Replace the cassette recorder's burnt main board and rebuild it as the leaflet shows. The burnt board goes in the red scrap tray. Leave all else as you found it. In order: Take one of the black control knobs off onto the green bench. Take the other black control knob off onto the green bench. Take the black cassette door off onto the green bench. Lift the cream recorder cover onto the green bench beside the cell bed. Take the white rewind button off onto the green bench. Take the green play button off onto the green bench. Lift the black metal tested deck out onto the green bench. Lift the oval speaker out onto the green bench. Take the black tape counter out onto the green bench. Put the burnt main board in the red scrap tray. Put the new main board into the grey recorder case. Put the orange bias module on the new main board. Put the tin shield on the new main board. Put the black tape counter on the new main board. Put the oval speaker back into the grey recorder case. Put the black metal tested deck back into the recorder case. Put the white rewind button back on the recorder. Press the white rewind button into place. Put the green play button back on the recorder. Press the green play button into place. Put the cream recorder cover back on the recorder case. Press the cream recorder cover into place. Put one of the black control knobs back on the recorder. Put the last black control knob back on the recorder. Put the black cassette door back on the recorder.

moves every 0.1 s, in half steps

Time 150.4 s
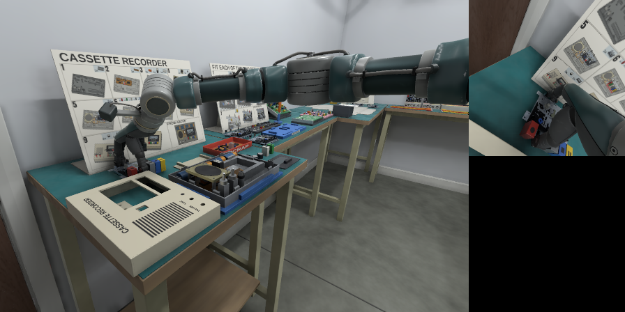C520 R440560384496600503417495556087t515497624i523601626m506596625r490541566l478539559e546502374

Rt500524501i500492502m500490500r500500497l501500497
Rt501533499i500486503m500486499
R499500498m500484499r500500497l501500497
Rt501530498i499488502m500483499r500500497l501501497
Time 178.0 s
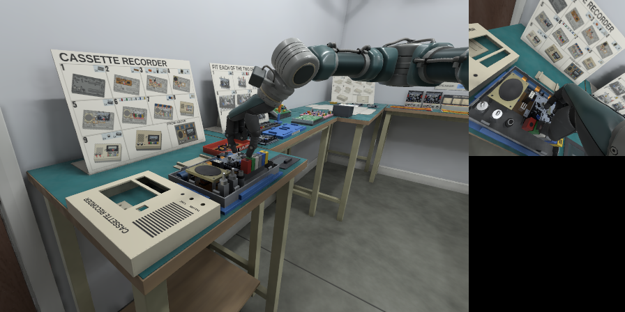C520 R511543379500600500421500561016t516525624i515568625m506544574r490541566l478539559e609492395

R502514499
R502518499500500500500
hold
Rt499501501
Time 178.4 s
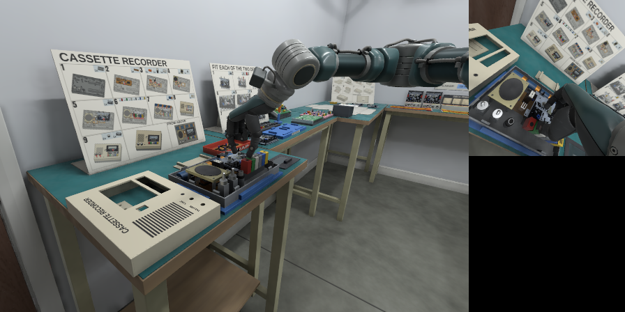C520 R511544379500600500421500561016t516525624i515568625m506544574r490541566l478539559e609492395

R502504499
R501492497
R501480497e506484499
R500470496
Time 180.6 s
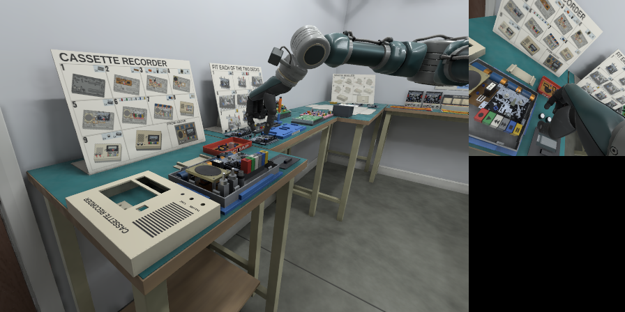C520 R524534400500600500426500567016t515525625i515569625m506544575r490541566l478539559e626490392

Rt500462497i501538494m497527534r498509529l501498514
Rt500449486i501550484m496565537r495544548l497520540
Rt498457482i503540483m497578519r494581535l492562539
Rt500474484i505522488m501555500r499578507l489584508
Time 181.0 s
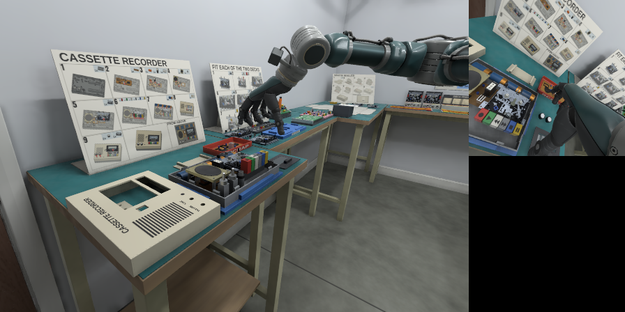C520 R524534400500600500426500567096t514474615i516621613m502603616r485583616l475560602e626490392

Ri505509494r502545490l491563484
Rt501496496m501510496r503517491l499524484
Rl501508491
R492498486t500506505i500494505m500496504r501496505l504494506e492490501
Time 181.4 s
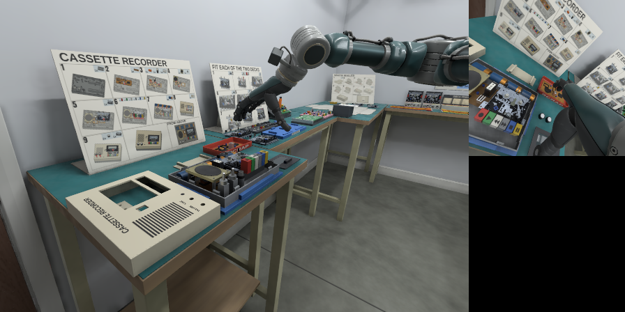C520 R524534400500600500426500567096t515464607i521630607m504630609r487630605l469622587e626490392

R478498464500498500500t500512510i500488510m500488510r500489510l503492508
R460498437i500488510m500488510r500488509l502490510
R447500416502498499500t500509506i500489508r500492506l501496504
R438500407t500506503i500494504m500495503r500495504l500497503
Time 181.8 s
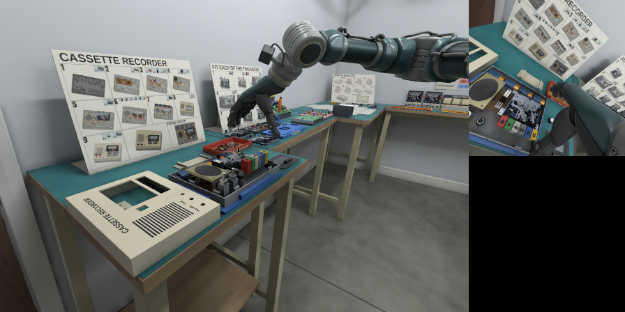C520 R516534388500600501425499567096t515476617i521617618m504617619r488618615l472613596e616488394

R437500403501496502500t500504502r500496503
R437498403t500498499i500498501e405488502
R438498401500496500500t500499499i500496502m500497501e397482494
R438498401t500498499i501500500m500499500e395486489
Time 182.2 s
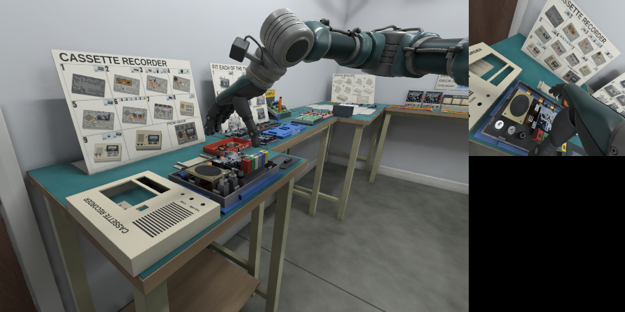C520 R502534368499600501424499565096t515478618i521612620m504614621r488614618l472612597e594485394

R437500403501498502500t500502501i501500500e390492478
R437498403501498502500t500505502i500499500m500499500e391492470
R438500402501496502500t500501500i499500500m500501500e395492463
R438498401501496502500t500503501i499499500m500499500
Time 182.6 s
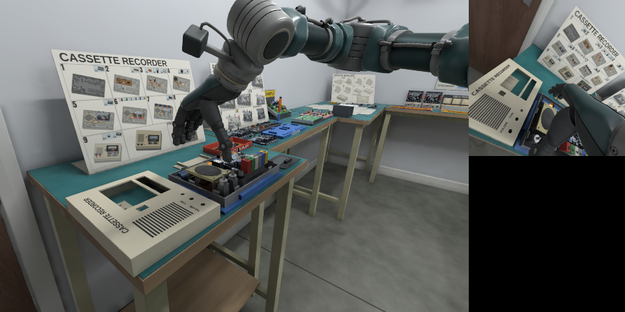C520 R488534348498600501423498563096t515481619i521611621m504613621r488614618l472612597e570483388

R437500403t500499500i500502499m500501500
R442516412500496500500
R453544427
R470560450501498502500e451532467
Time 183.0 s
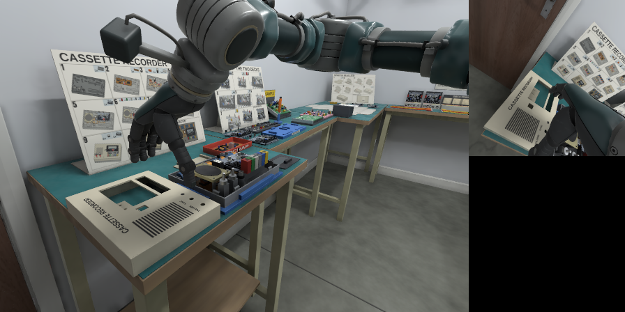C520 R476538329498600502421497561096t515481619i521613620m504614621r488614618l472612597e551486378

R488560477e475530482
R499544494e494520496
R502522499e500510500
Re500506500
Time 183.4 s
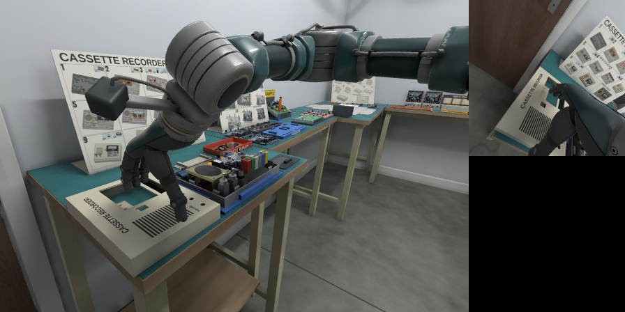C520 R474548327497600502421497561096t515481619i521613620m504614621r488614618l472612597e548490376

hold
hold
R501514497
R501530497
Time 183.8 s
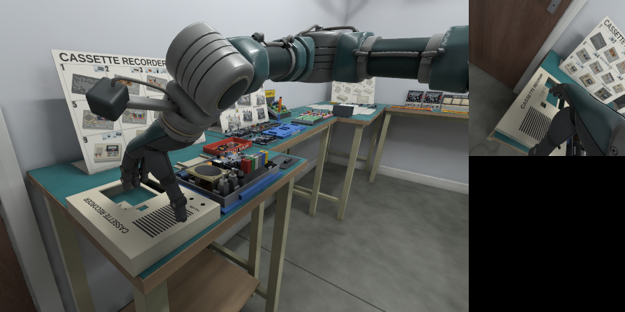C520 R474548327497600502421496561096t515481619i521613620m504614621r488614618l472612597e548491376

R501536497
R501532497
R501528497
R501526497
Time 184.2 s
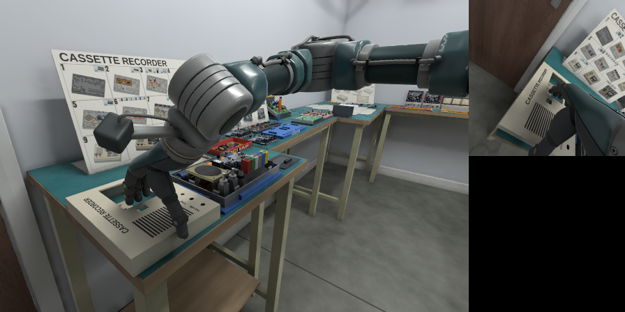C520 R474555327497600502421497561096t515481619i521613620m504614621r488614618l472612597e548495376

R501516497
hold
hold
Rt500503502i500498502m500497502r500497502l500498501
Rt500505503i500496503m500495503r500494503l500496503
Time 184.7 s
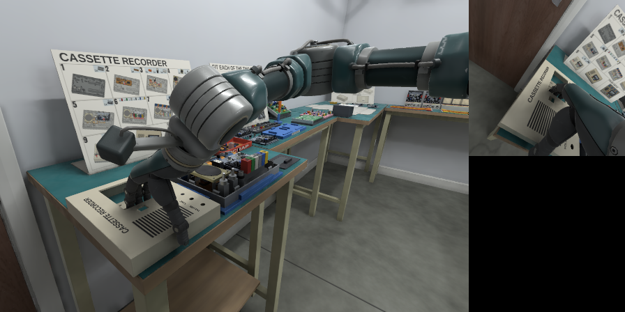C520 R475558327497600502421497561096t515481619i521613620m504613621r488613618l472611598e547497375

Ri500494503m500495503r500494503l500496503
Rt501505503i500496502m500495503r500494502l500495503
Rt501500500i500497501m500495502r500495501l500494504
Rm500494501r500501500
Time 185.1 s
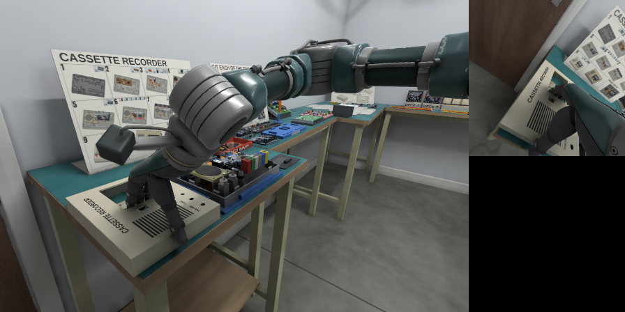C520 R474557327497600502421497561096t515482621i521611622m504607625r488608621l472605602e547497376

Rm500495500
Rt500508503i500496501m500501500r500501500l500498501
Rt500517505i500492503m500499500r500498501
Rt500526506i500488504m500495501r500496501
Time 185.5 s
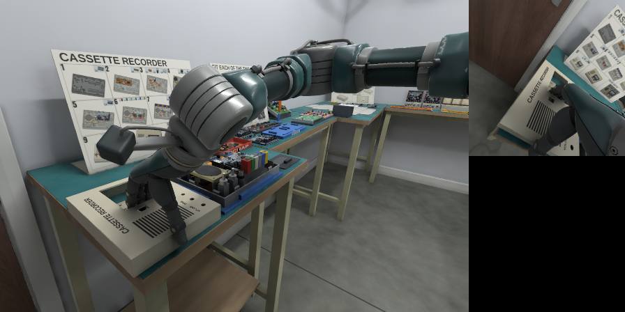C520 R475557327497600502421497561096t515484622i521610622m504606625r488609621l472601604e547497376

Rt500528506i500485505m500492501r500496501
Rt500526505r500496501
hold
hold
R499476498e498482501
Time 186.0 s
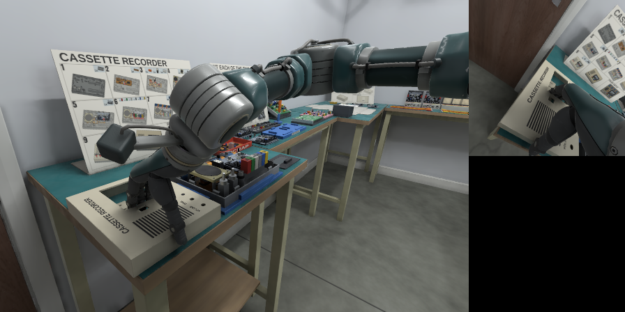C520 R475557326497600502421497561096t515486622i521610622m504605625r488608621l472601604e548497376

R499446498502502499500
R501416502503504501500
R504406505501508502500e508448503
R509430516500520500500
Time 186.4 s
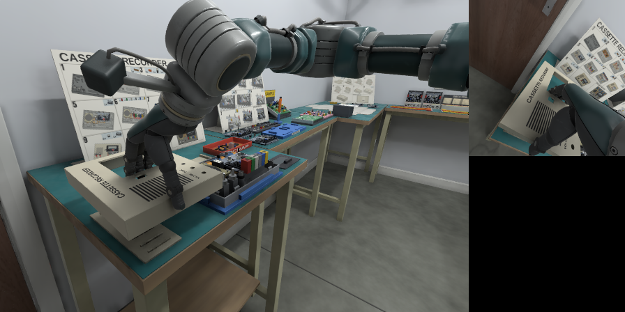C520 R475540328497600502424496565096t515486622i521610622m504605625r488608621l472601604e548488376

R514464527500532500500
R517488534500538500500
R518494536500540500500
R517500534502540499500
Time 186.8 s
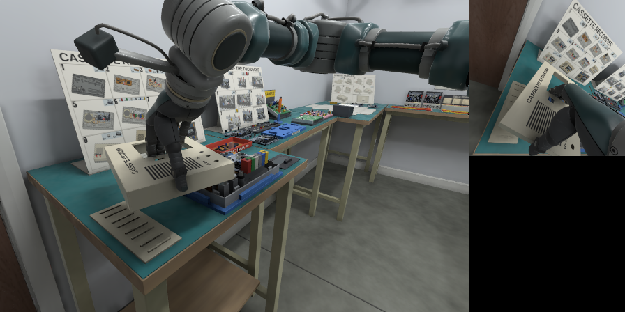C520 R479538335498600502445497584096t515486622i521610622m504605625r488608621l472601604e549486376

R516500532502540499500t499524505i499484504e498484496
R516500532502538499500e502458495
R516496532503538501500e504450494
R516498532500540500500e501462493
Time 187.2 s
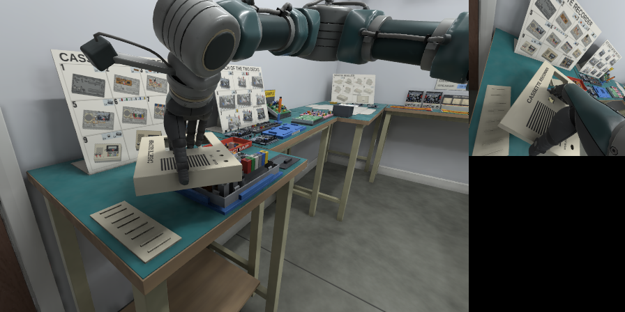C520 R482538343498600503471496596096t515485622i521609622m504605625r488608621l472601604e549479375

R516498532500540500500e501466491
R517498534502538499500e501470491
R519498533502538499500e503470492
R517498534500540500500e502480495
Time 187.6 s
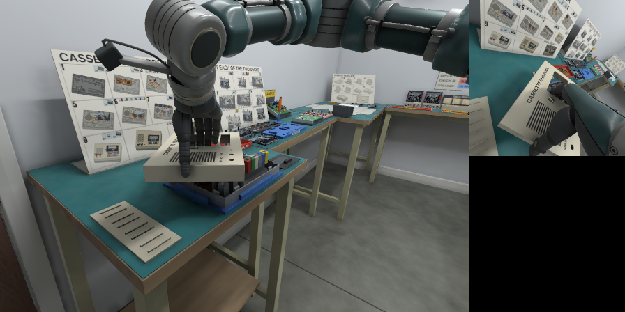C520 R486538350499600503497497600096t515485622i521609622m504605625r487608621l472601604e550473374

R516498532500540500500e502482495
R516498532502538499500e501478493
R516498532502538499500e501490497
R519498533502538499500e503496501
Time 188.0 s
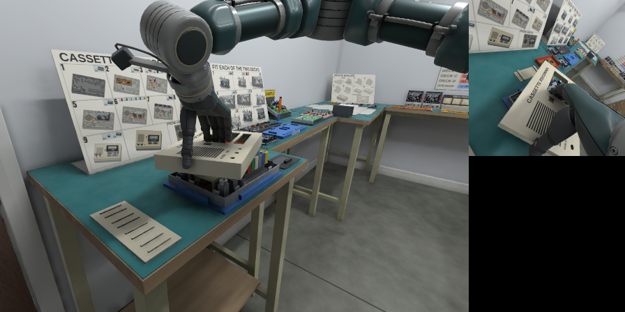C520 R489538358499600504526497597096t515485622i521609622m504605625r487608621l472601604e551469373

R519500533500540500500e503486497
R517498534500538500500e503486497
R515498530502536499500e500498500
R513498525502530499500e500500500
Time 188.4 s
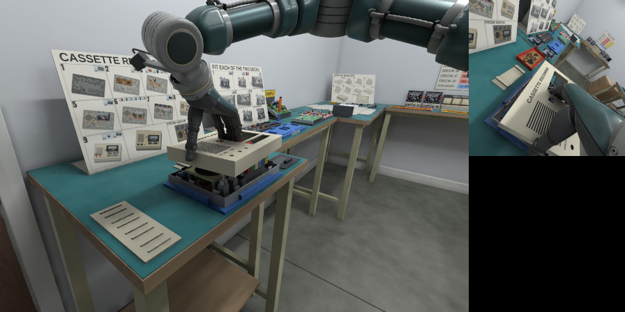C520 R493538365500600504552497586096t515485622i521609622m504605625r487608621l472601604e552467373

R509498516502522499500e499498498
R505498507e499498498
Re499498498
hold
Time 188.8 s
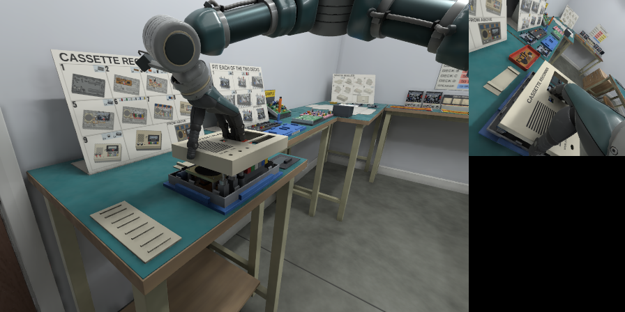C520 R494538368501600504560496580096t515485622i521609622m504605625r487608621l472601604e552467373

Rt500524505i500486504
R499498498
R491506499503500501500
R486516502503500503500
R486522502503500503500
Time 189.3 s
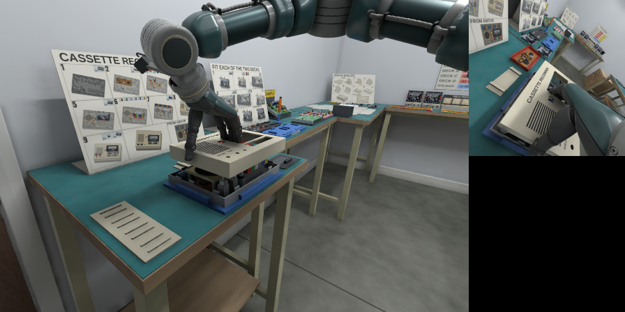C520 R492540368500600505560496580096t515485622i521609622m504605625r487608621l472601604e551468373

R491524499
R495522498
R499520498
R501518497
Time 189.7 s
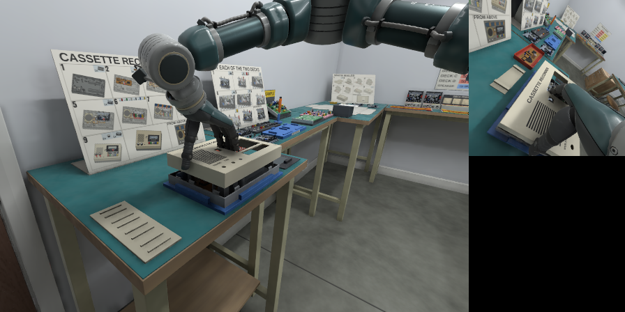C520 R491545369499600506560496580096t515485622i521609622m504605625r487608621l472601604e549471373

R501514497
R499510498t499522505m500492501r500496501
R499508498
R501506497
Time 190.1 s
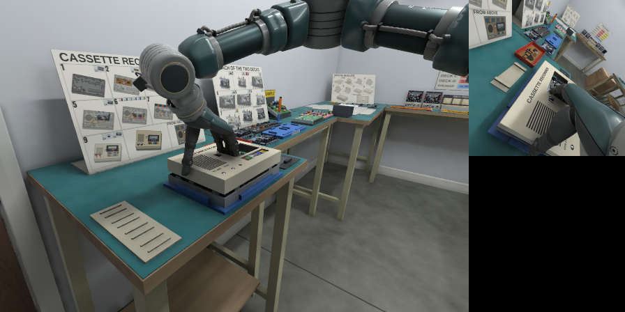C520 R491548369499600506560496580096t515484622i521609623m504604626r487607621l472601604e549472373

R501504497500500500500r500495502
R501502497
hold
hold
R499500498
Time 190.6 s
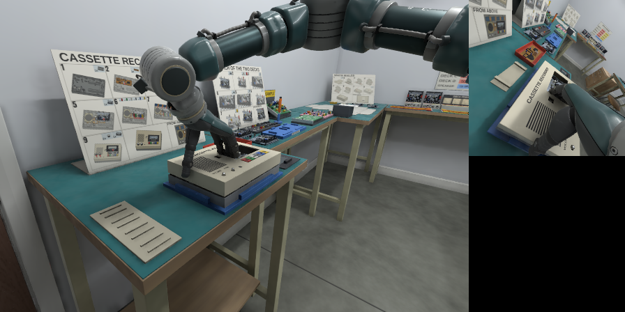C520 R491548369499600506560496580096t515484622i521608623m504604626r487607622l472601604e549473373

R499502498
R499502498
R499502498t499517505i500490503m501495501r500497501
Rt500506502i500497501m500498500r500499500
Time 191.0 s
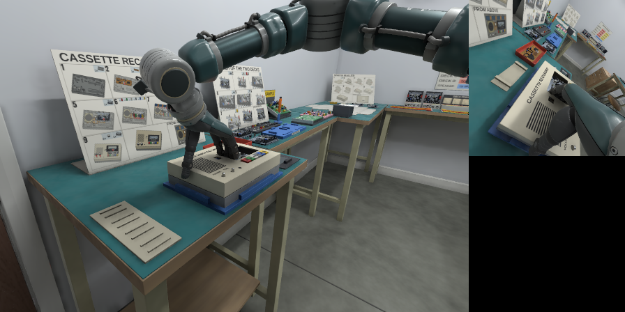C520 R491549369499600506560496580096t514483621i521608623m504604626r487607622l472601604e548473373

Rt501500500i500501500m500501500r500501500
Rt500499500i500501499m500501500r500501499l500502499
R501498497t500498499i500501499m500502500r500502499l500503498
Rt500498499i500502499m500502499r500503498l500503498
Rt500496497i500505497m500507496r500506497l500505496
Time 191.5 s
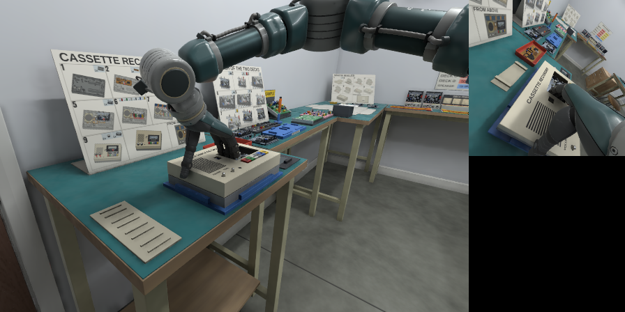C520 R491549369499600506560496580096t514480620i521612621m504607625r487610620l472604602e548473373

Rm500507496r500505497l500506496
Rt500499499i500501499l500505497
Rt503501500l500503498
Rt503502501l500501499
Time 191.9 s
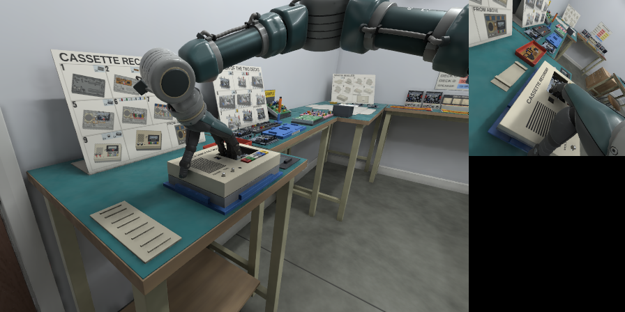C520 R491549369499600506560496580096t516479618i521614620m504613621r487614617l472610598e548473373

Rt500502500l500501499
R501496497
R501480497
R498462496
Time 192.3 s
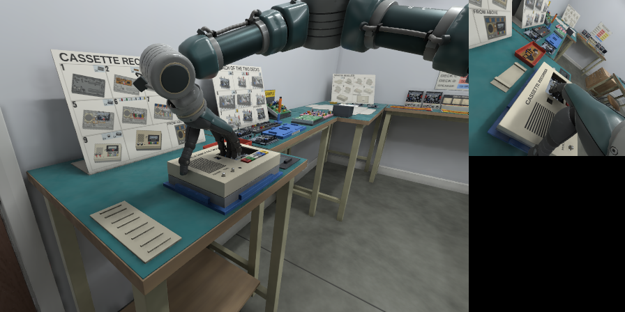C520 R491546369499600506560496580096t515480619i521613620m504614621r487614617l471611597e549473373

R496452486498500501500e503472492
R492454475494500501500
R491480473493500499500
R494510481496500500500
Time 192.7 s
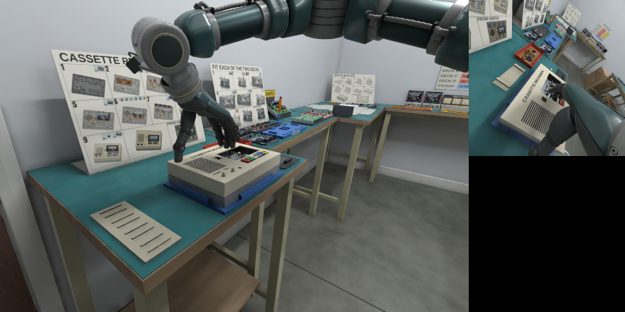C520 R489540365499600502560499580096t515480618i521613620m504614621r487614617l471611597e549468371

R498516490
R498506496498500501500
hold
hold
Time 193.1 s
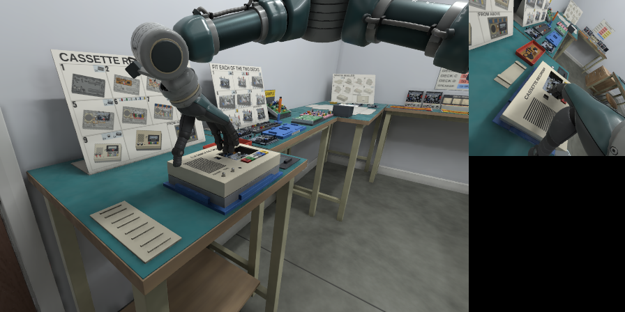C520 R489542364498600501560500580096t515480618i521613620m504614621r487614617l471611597e548470371

R501510497
R501522497
R501528497
R499526498
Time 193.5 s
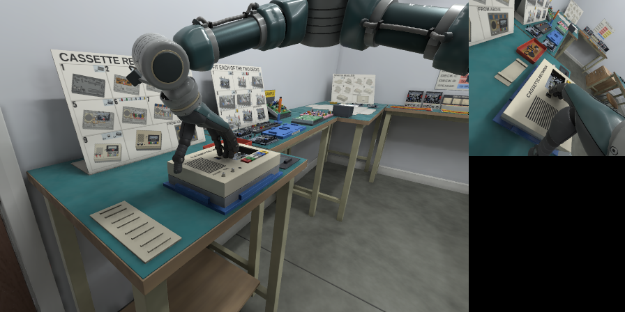C520 R489545364499600501560500580096t515480618i521613620m504614621r487614617l471611597e548472372

R501530497
R501538497
R500536500496500502500
hold
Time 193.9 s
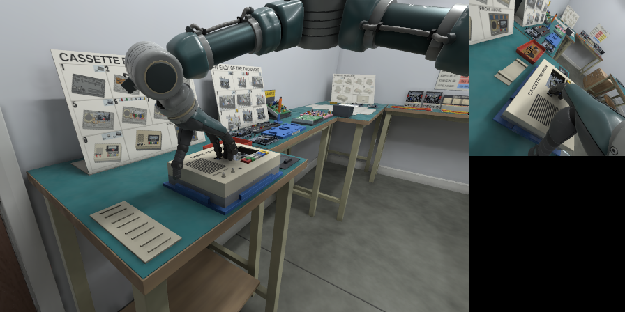C520 R488547364502600505560495580096t515480618i521614619m503617618r487614617l471611597e545474370

R503528503m501496505
Rm501495505
R503522503i501498501m501494506
R503506503m501493506
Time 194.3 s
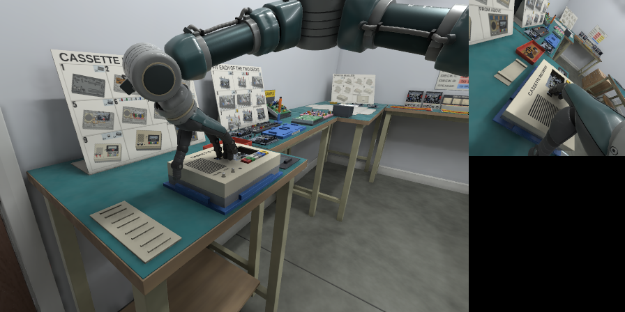C520 R489547364503600506560494580096t515480618i521614620m504617619r487614617l471611597e544474369

R503488503m501493506
R503476503m501493505e523480514
R502468499
R503474497i499501500m500501499
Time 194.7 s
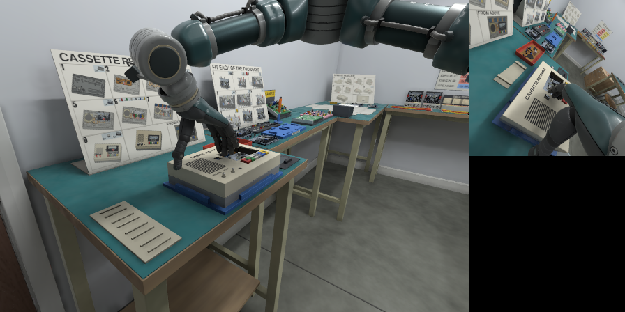C520 R489542365499600502560499580096t515480618i522613620m504610625r487614617l471611597e547470371

R502488495m500504497
Rm500504497
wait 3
Ri501499500
Rt500501501i501497501m500499500r500492502l501499501
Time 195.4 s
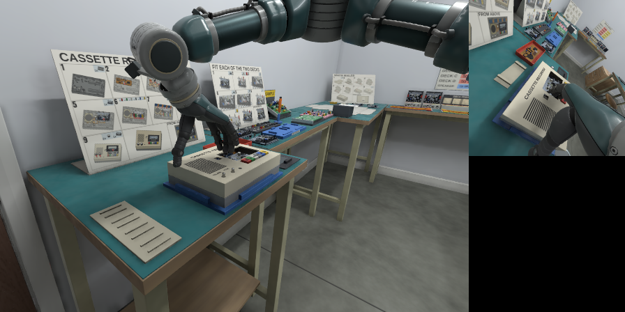C520 R489542364499600501560500580096t515480618i521613620m504614622r487614617l471611597e548470371

Rt500505504i502495503m501496502r500459500l501482508
Rt500506504i502494504m502494503r502432475l505444502
Rt500508503i502494503m502494503r503442454l507432474
Rt500504502i501497502r503471453l505454456
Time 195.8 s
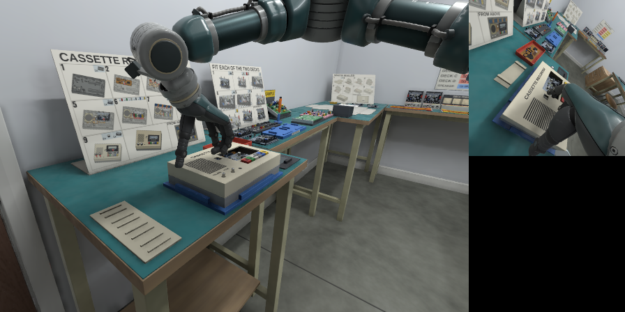C520 R489542364499600501560500580096t515486622i523607624m506608624r489546594l476554598e548470371

Rl503484465
Rl500499484
hold
R503494503500496500500t500507501i500495500m500494500r500500498l501500497
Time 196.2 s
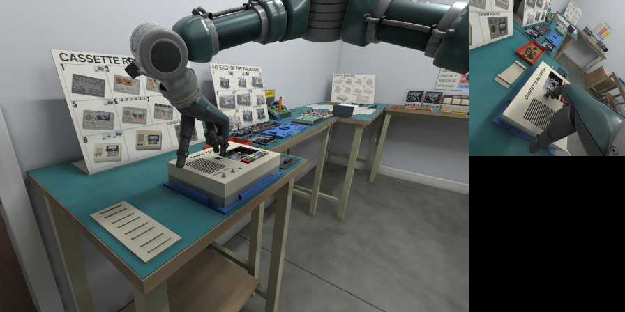C520 R489542364499600501560500580096t515488623i524604625m506607625r490540568l478539561e548470371

R508482509500490500500t500512501i500489500m500488500l501500498
R515478520500480500500t500514501i500490500m500487500
R523486529500470500500i500493499m500487500
R529498538500466500500i500492499m500488500
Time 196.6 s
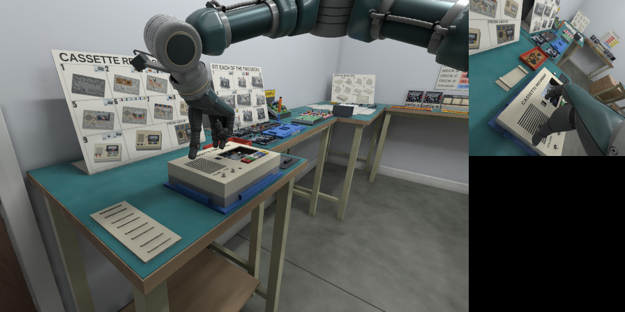C520 R492539369499600501548500588075t515502626i523592626m506592625r490540566l479539560e554467375

R530500539500464500500i500489500m500488500
R528500540503462501500t500502498i500489500m500488500e557488530
R527498538503462501500t500508499i500488500m500488500
R528498536500464500500t500512500i500488500m500488500
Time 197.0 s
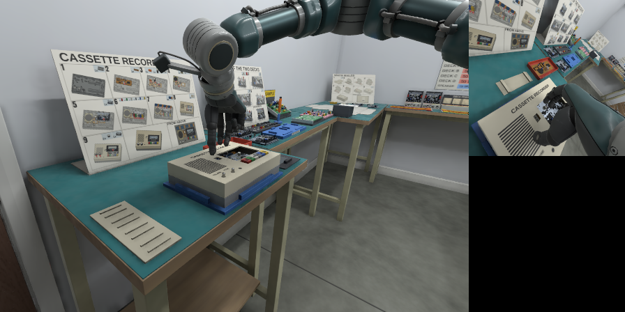C520 R498539378499600501522499597055t515507624i523578625m506576625r490540566l479539560e567464382

R529500538500464500500t500512500i500490500m500495500
R527500538500462500500t500512500i500495500m500496500
R527498538500462500500t500510500i500497500
R529498538502462499500t500503499i500496499m500496499r500500499e571502519
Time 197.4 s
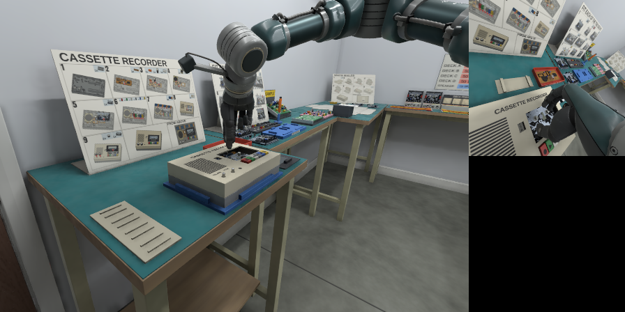C520 R503539385499600500498500600034t515520624i523569625m506569625r490540566l479539560e582465387

R529498538502464499500t499500500i500499500m500499500r500500499e575504518
R529498538501464502500t499500500r500501500e576510515
R527500538501464502500t500509498i500497499m500497499r500500499l500500499
R529500538500462500500t500501500i500501500m500501500r500500501l500501500
